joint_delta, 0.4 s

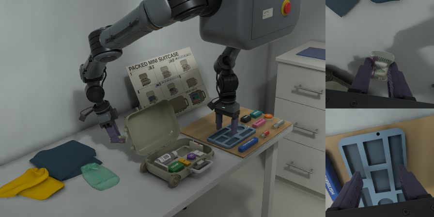R joints 58 39 -126 107 -38 -39 -124, 224 -207 54, 0 0 -100, 100 3 0, 65. L joints 61 14 -105 38 -61 16 -19, 493 171 72, -23 -22 -95, 69 -72 0, 31. Torso joints 588. Base. Camera -732 1076 877, 66 -63 -41, -70 -71 -4

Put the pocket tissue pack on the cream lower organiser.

R499500500500500499501500 L473734581750512414564499 B500500500
